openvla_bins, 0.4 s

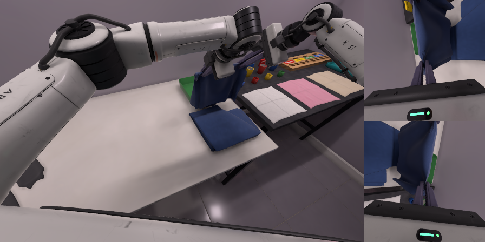R 276 -264 564, -37 2 93, -28 -96 -9, 7. L 97 -207 516, -14 -5 99, 28 95 9, 8. Base. Head 5 50. Camera 1363, 0 -64 -77

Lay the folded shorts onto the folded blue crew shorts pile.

133 146 129 123 130 127 11 133 146 129 123 129 127 14 128 128 128 128 128
